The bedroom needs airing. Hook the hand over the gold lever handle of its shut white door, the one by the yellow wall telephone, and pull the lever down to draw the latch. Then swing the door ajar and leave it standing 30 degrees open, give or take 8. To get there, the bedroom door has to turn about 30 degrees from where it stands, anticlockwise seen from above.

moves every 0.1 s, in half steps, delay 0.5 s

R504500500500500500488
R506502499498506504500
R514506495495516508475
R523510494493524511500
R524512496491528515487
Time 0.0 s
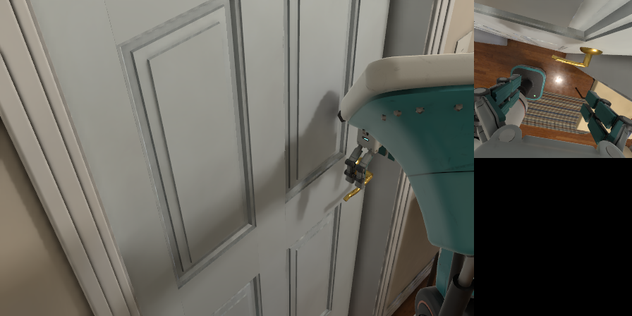C543 R567734485500600500572500570120e584611386

R522512496489530515500
R520514498489530515485
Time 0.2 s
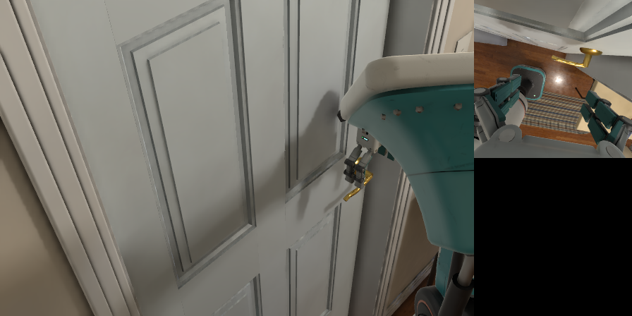C543 R568735486499600499573501568114e584611386

R520514500489530515500
R518512502489530515485
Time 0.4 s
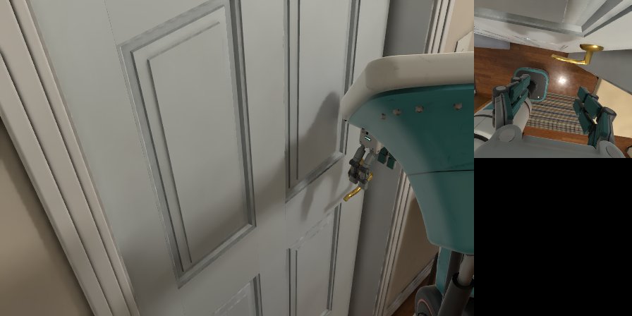C543 R570736485495600497579506561095e585611388

R516512505491532515500
R514512505491532515485
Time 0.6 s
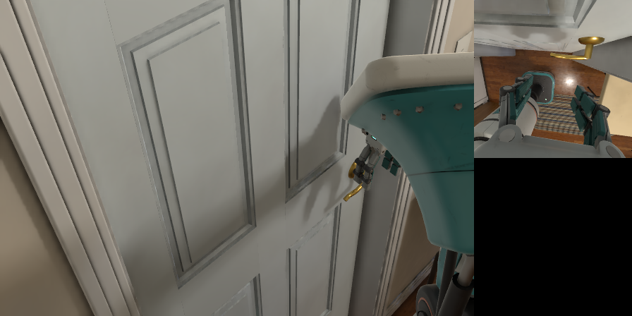C543 R572737484488599494585513551083e585612390

R514512505489530515500
R513512507489530515491
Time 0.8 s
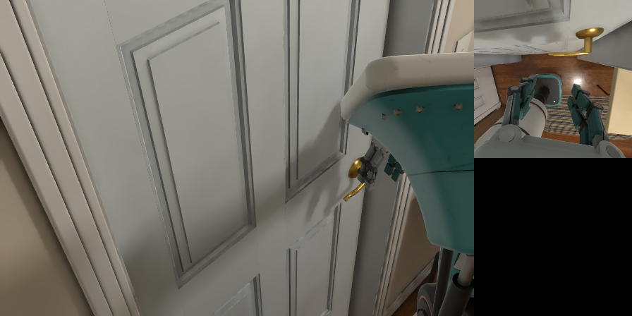C543 R574739484481598492589520540071e586612393

R511514511491530515500
R509514511491530515500
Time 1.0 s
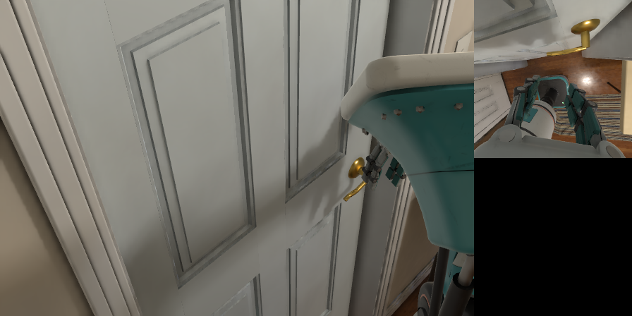C543 R575740485475596491592527528058e588613396

R507512511489530513500
R507512515489530513500
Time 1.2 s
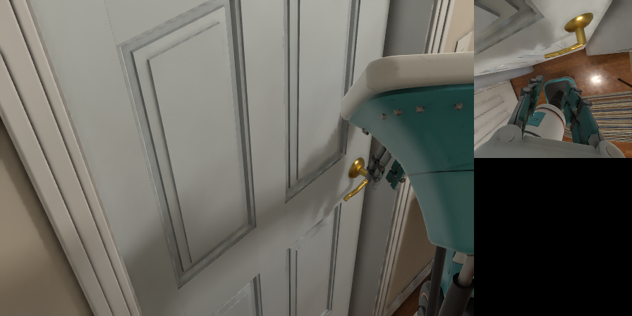C543 R576742485468594490593534515045e589614399

R504514516491530515500
R504512516491530515500
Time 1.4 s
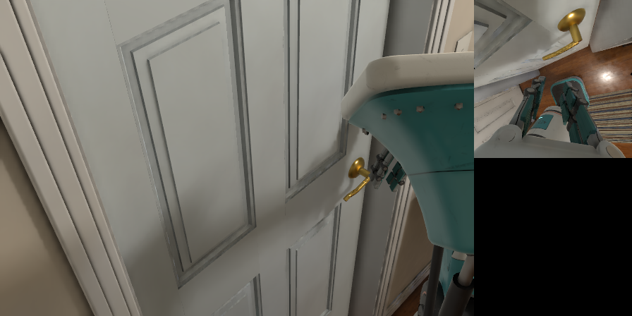C543 R577743486461592491592539503039e591615402

R502512518491530515500
R502512520491532515500
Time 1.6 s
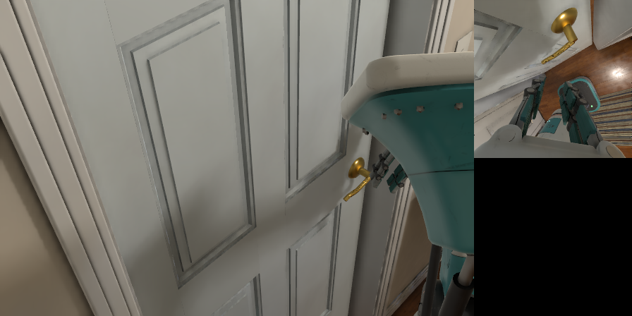C543 R578745488455589492589544490039e592616405

R500514522489532515500
R498512522489530515500
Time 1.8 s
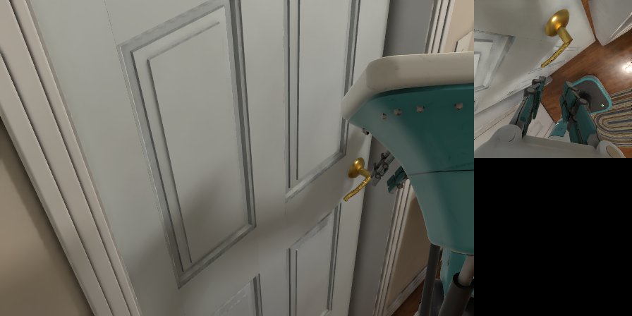C543 R578746490449586494585548478039e594618409

R498510522491526513500
R498508518495520512500
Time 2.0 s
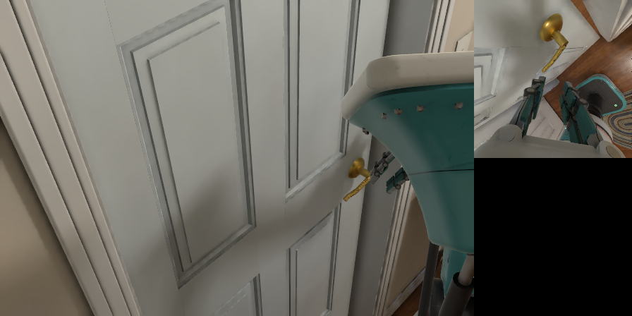C543 R578748492444583497579552467039e596619412

R499506510497512508500
R502502504498506502500
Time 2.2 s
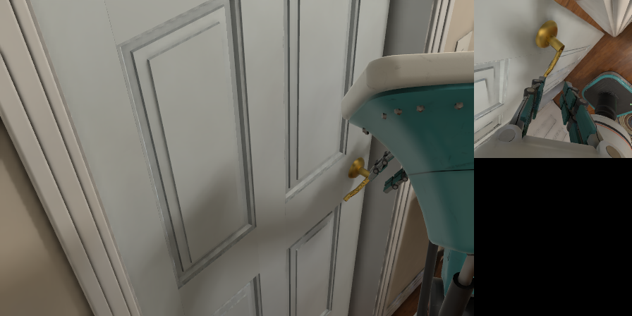C543 R578749494439579501570555455039e598621415

hold
hold
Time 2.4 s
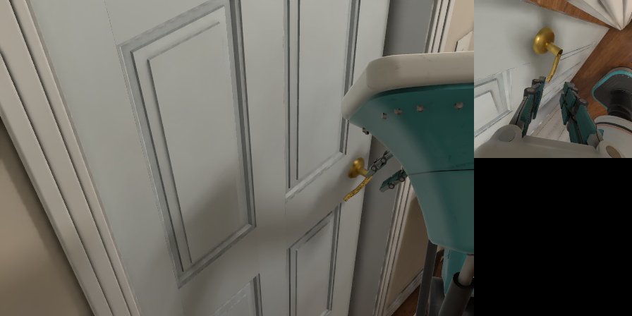C543 R577750497435576505562556446039e599622418

hold
hold
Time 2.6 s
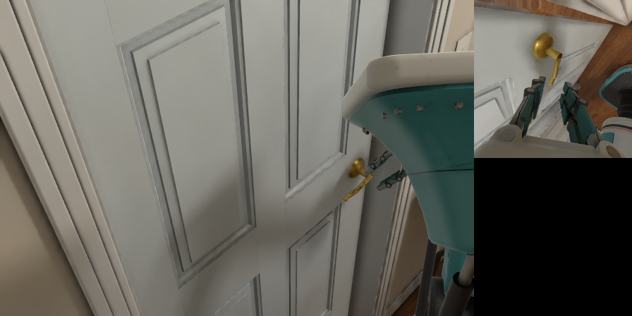C543 R577751498433574507557558442039e600623420

R504500498
R506500499
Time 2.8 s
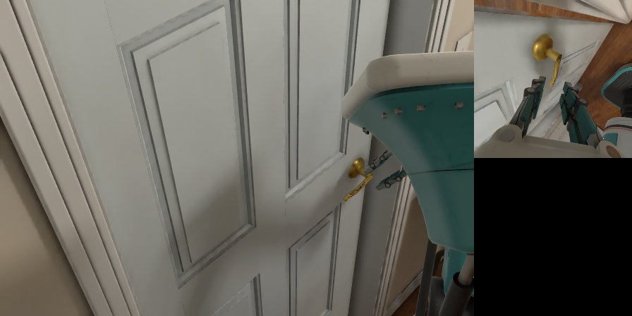C543 R577751498434574508557557441039e600623419

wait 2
R500502502
R486520503
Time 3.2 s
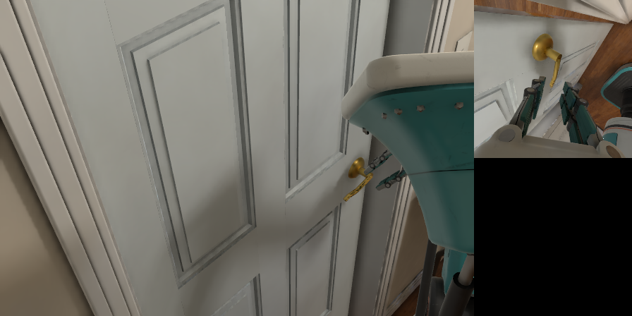C543 R577751498434574508557557441039e600623419

R467540505
R455552508498500500500
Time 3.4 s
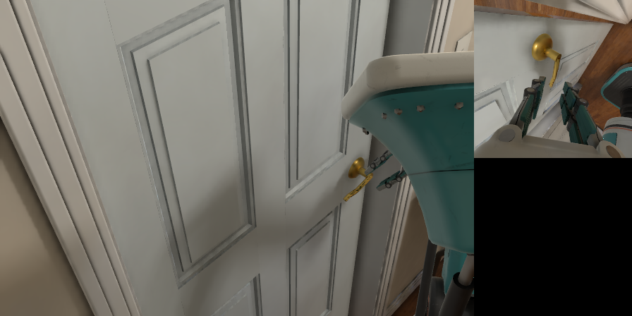C543 R577751498434574508557557441039e600623419

R453556506496500498500
R459550504494498495500
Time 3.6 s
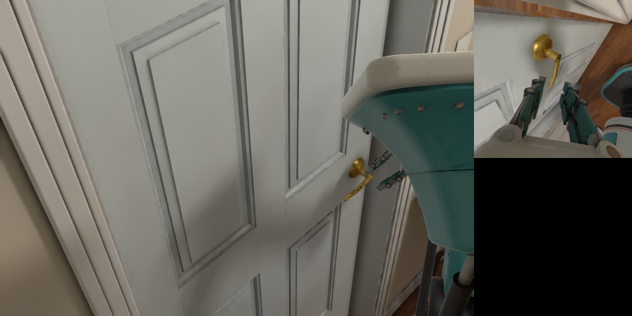C543 R577752498434574508557557441039e600623420

R468538501490498495500
R478528500490498497500
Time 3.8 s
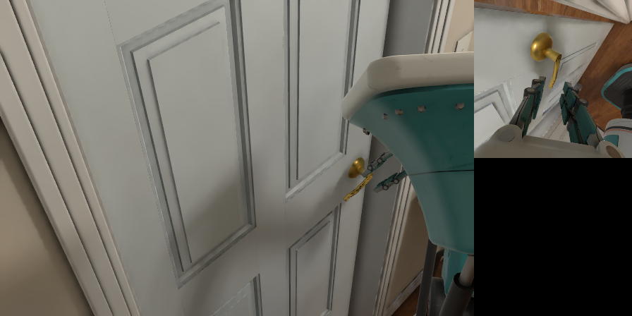C543 R573756499434574508557557441039e599625424

R486520501492496499500
R494510501
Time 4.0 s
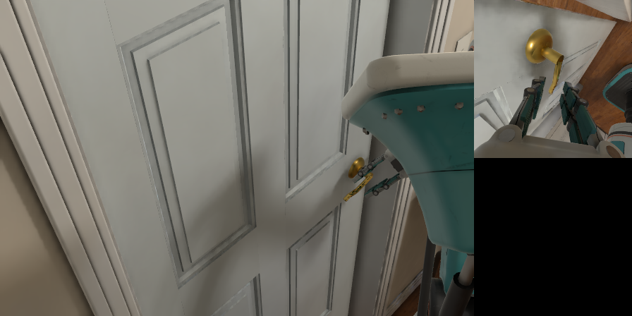C543 R567763499434575507558556440039e598629429

hold
hold
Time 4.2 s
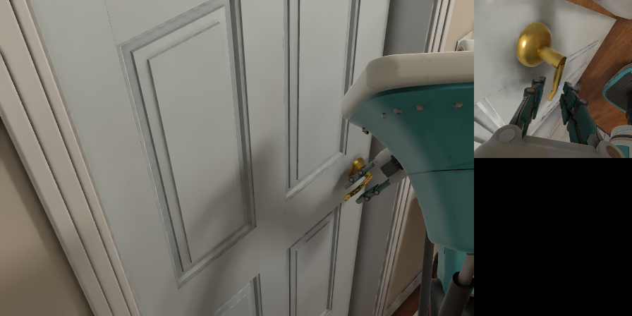C543 R563767500436576503559553439039e596631433

R502498498500500500462
hold
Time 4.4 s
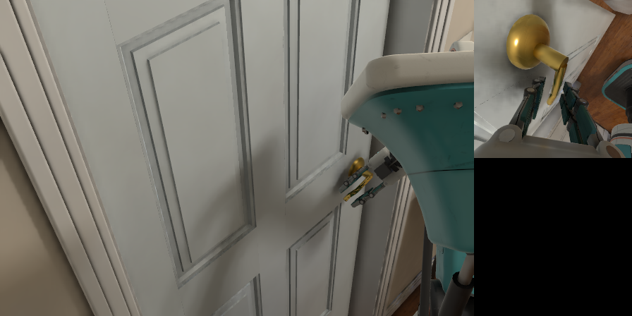C543 R561770500436577500560550438039e595633436

hold
R504500500
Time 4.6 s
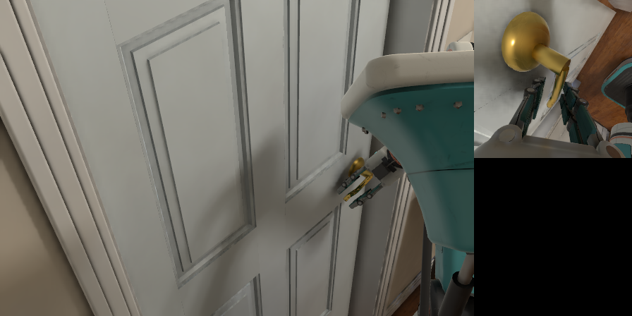C543 R561770500436577500561550438039e595634436

hold
hold
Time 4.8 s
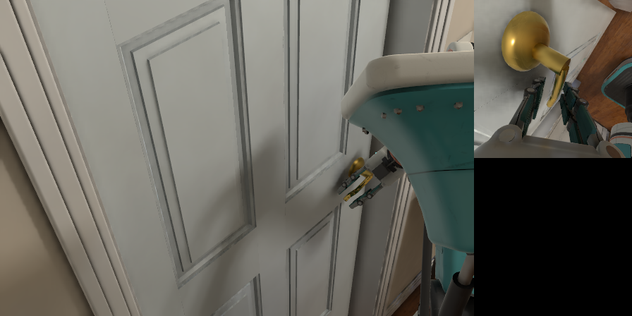C543 R561770500436577500561550438039e595633436

hold
hold
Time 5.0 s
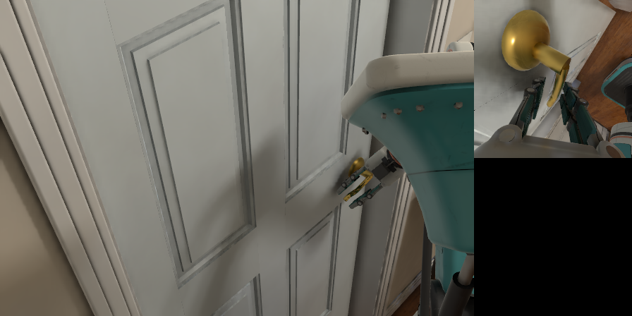C543 R560770500436577500561550438026e594633436

R506506503509496493500
R506512503516496483500
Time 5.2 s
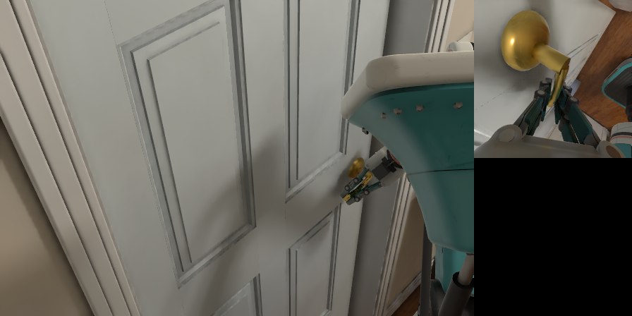C543 R560770500436577500560550437014e595633436

R508516503520496480500
R508518505522496478500
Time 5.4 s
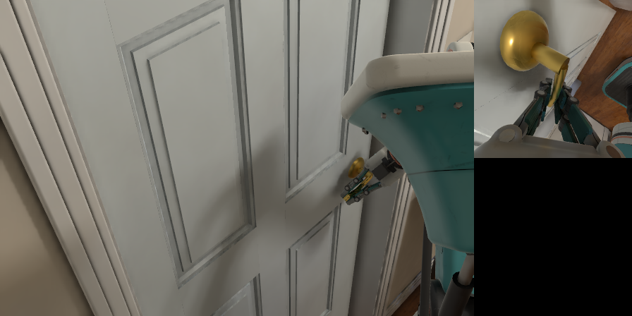C543 R560770500436577500559550437013e595634436

R510518505522496476500
R510518505522496476500
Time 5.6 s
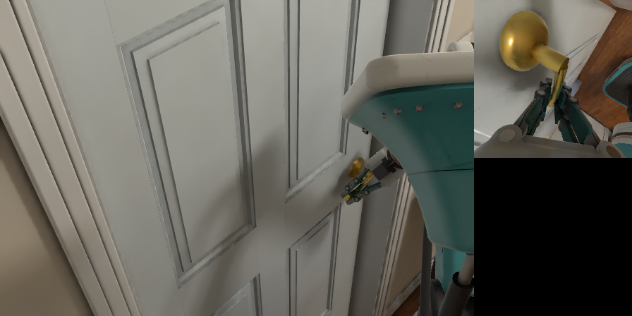C543 R561771500437578502560550438013e594633436

R509518507520496476500
R511518507520496476500
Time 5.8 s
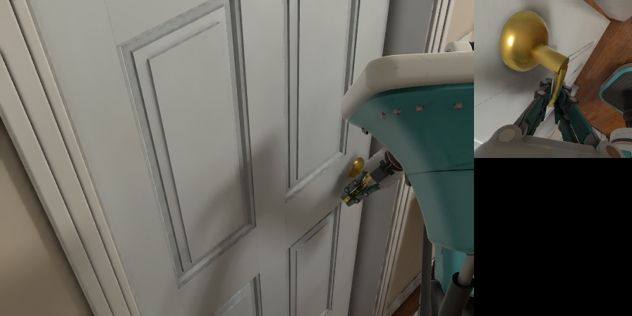C543 R561773500443582508564550441013e593632434

R511516507521496474500
R513516507519496474500
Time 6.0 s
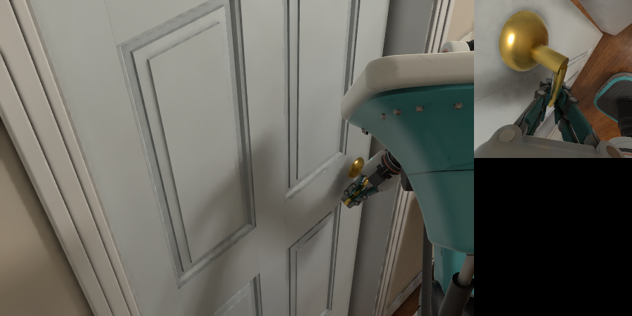C543 R561775501450585515568549446013e591631433

R511514507512496477500
R509512507506498480500
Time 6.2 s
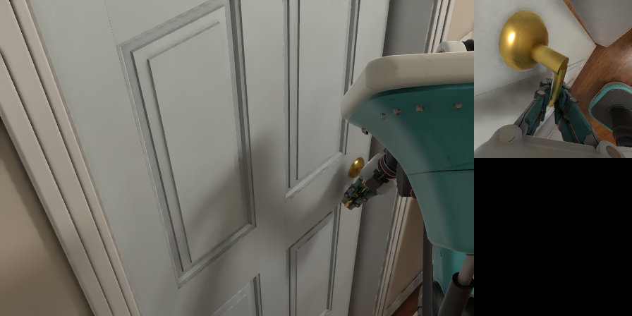C543 R562777502457588522572547449013e589630432

R508508505
R504504502499496494500
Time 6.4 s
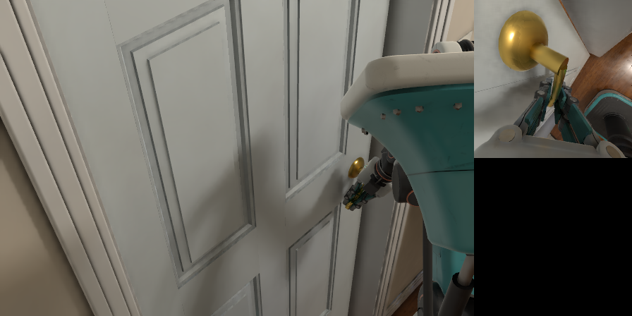C543 R563779502465589529576545453013e587630432

R504502500
hold
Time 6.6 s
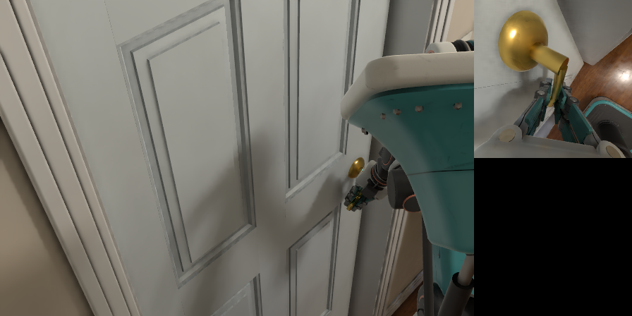C543 R564780503472590533579541455013e585630433

R502502502
R495502514503494494500
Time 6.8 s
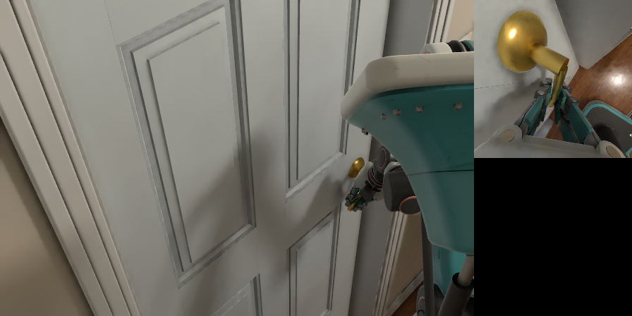C543 R565781504476591535580539455013e584630433

R483502527505492492500
R465502547509490493500
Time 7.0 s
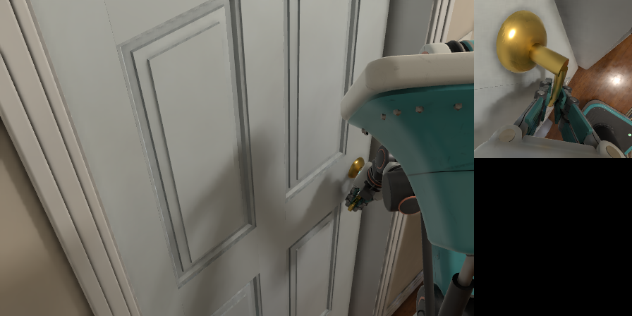C543 R565781504476591534580538454013e584630433

R450500564511490491500
R440498567509488493500
R436494562504488498500
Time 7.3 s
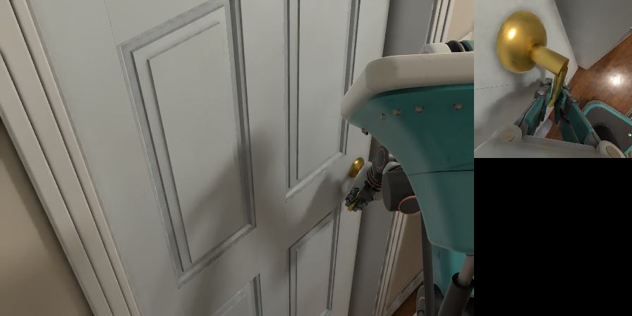C543 R564781504476591534581538455013e583631433

R435490554493486505500
R431486550483484510500
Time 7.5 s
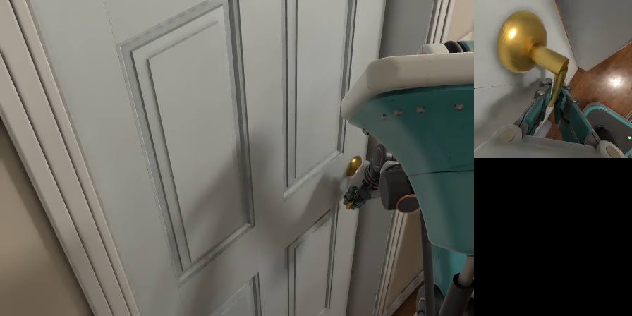C543 R562781508476590536582538458013e581632434

R429484548479482512500
R429482546479482512500
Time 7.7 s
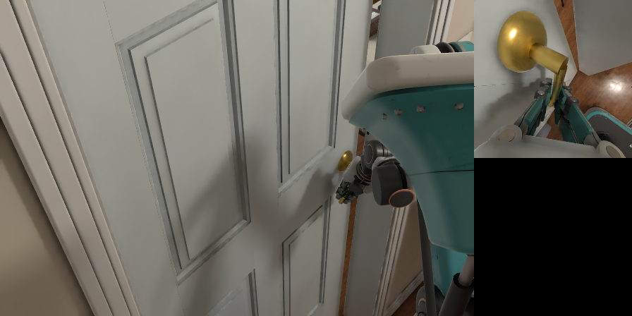C543 R555781515477589538584538462013e578634436

R430482544479482512500
R428482543479482512500
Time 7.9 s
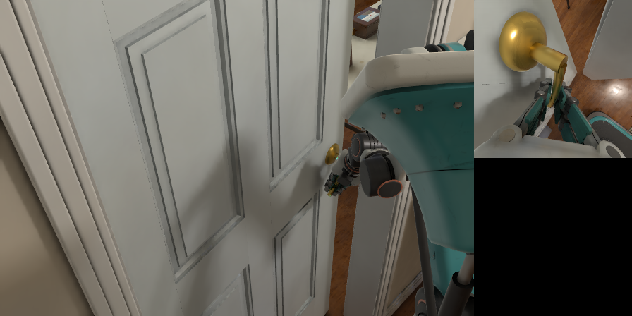C543 R548780522473589536585540465013e576635438

R426480541477482512500
R426480541479482510500
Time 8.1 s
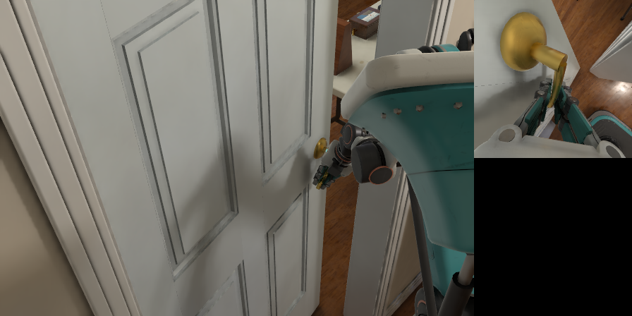C543 R540779528466590527584542466013e575638441

R426482539481482508500
R426484539483482506500
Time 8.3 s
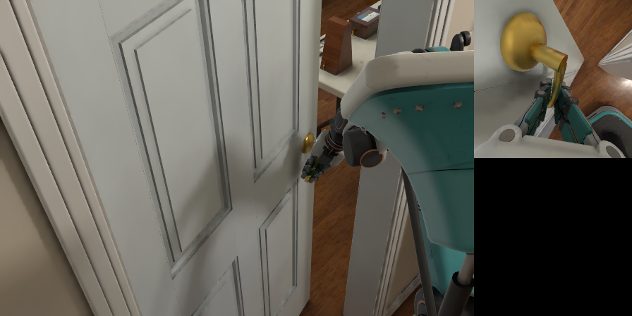C543 R532777533459590516584544467013e573642445

R424486537487482507500
R426488535491484505500
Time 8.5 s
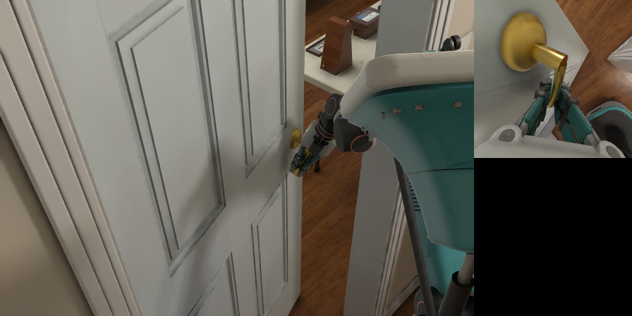C543 R523775538454589505583545468013e571647449

R439492528496486502500
R456494520500488500500
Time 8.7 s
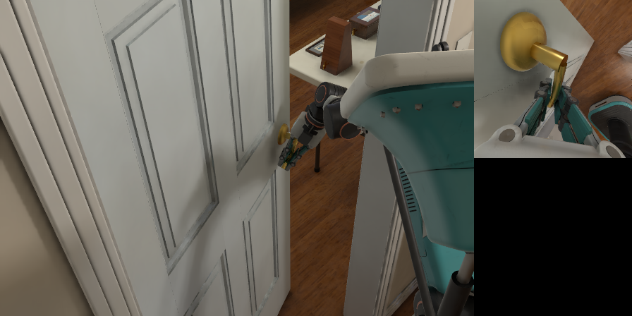C543 R515773543450586494583546468013e568654454

R471496513502490500500
R481496508504492500500
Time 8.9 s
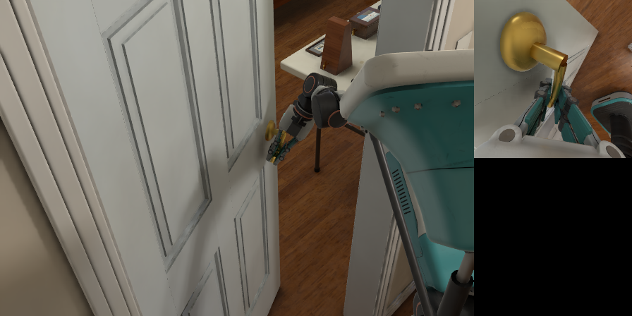C543 R506772547448584485584546470013e564662458

R492496503
hold
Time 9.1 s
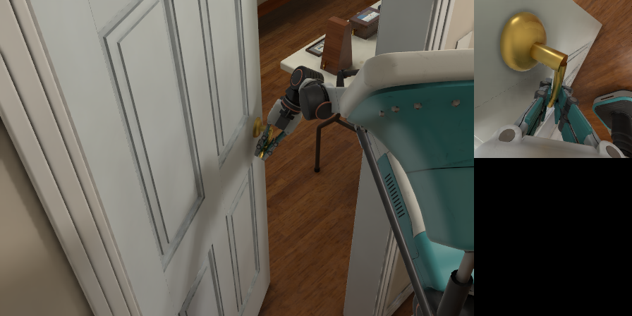C543 R498771551448583479584546472013e560669461

hold
R506496499502496500525
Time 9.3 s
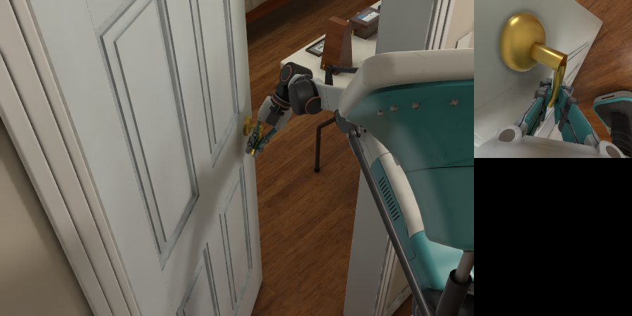C543 R493771554449582476585546474013e559673462

R506494499
R508492501504496498500
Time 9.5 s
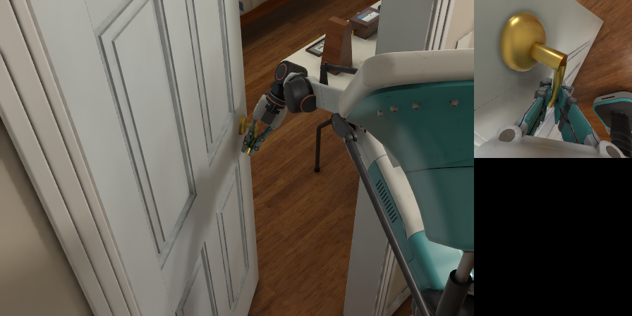C543 R491771555448582476585546475013e558674463

R512490503
R518478502
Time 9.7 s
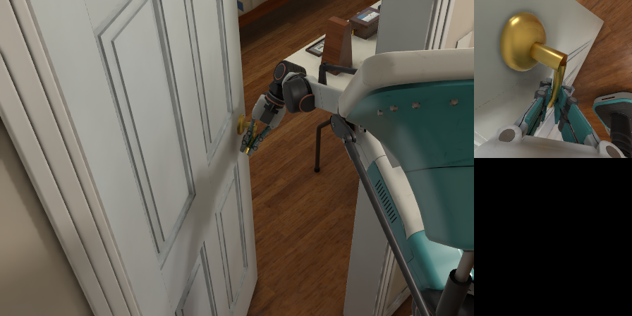C543 R491771555448582476585546475013e558674463

R526462496
R538444479
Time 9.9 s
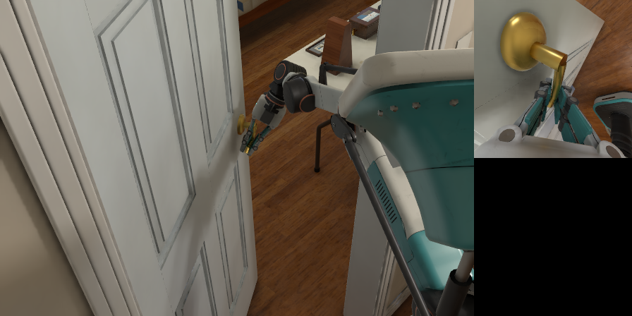C543 R491770554448582475585547475018e558674463

R546432458500500500540
R546432440500500500540
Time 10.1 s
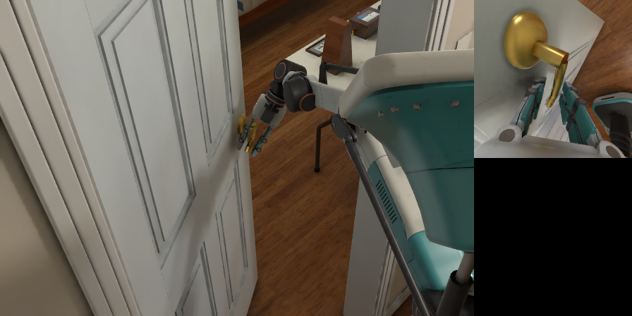C543 R491769554449582476586546477038e558673462

R541442428500500500540
R536450419500500500540
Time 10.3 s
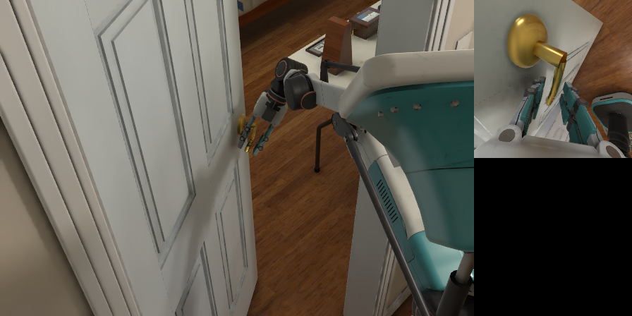C543 R493767555449583476586546477038e560670461

R532456419498498500540
R524468432498498500540
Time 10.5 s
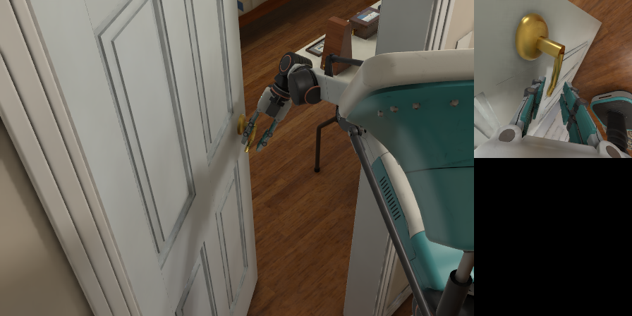C543 R498760551449583476586546477038e563661457

R519480452498500500528
R510490475
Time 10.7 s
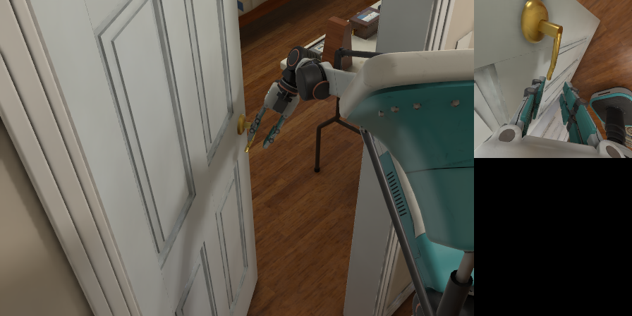C543 R502753544449583477586546477044e565650451

R505496492
hold
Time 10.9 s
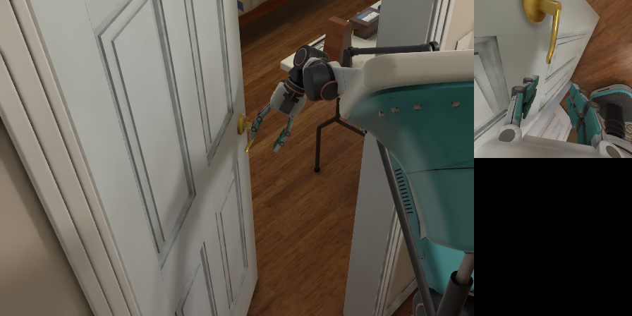C543 R506747535449583477586546477084e567642443

hold
hold
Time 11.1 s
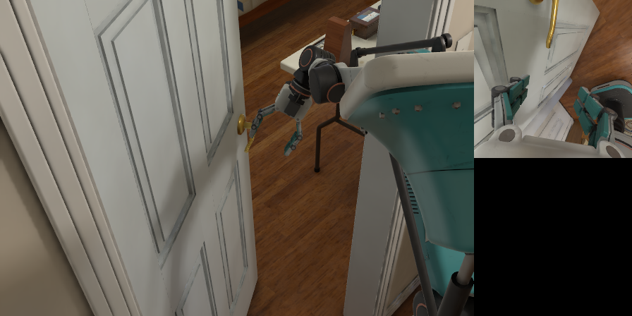C543 R508744528449583477586546477115e569638439

hold
hold
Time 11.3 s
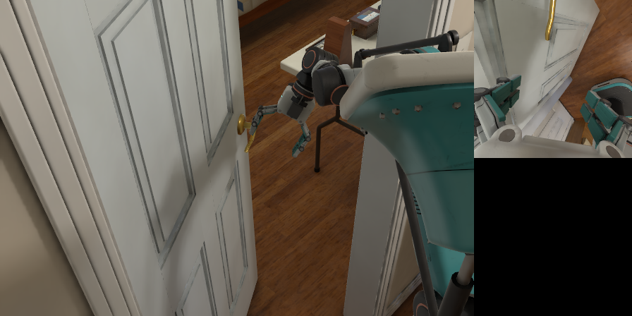C543 R509744526449583476586546477120e569637438

hold
hold
